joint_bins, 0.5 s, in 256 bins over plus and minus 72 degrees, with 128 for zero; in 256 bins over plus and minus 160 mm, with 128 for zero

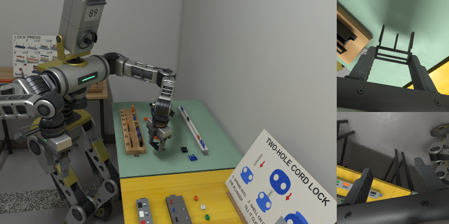R joints 138 77 -125 104 -78 100 -56, 381 -410 222, 0 0 -100, -98 17 0, 70. L joints 84 16 -89 81 -89 97 -41, 444 51 81, -16 9 -98, 94 -29 -18, 56. Torso joints 331. Base. Camera 995 -867 790, -43 78 -45, 86 51 7

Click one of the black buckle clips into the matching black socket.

128 128 128 128 128 128 128 162 105 167 156 157 169 118 77 106 128 128 128 128
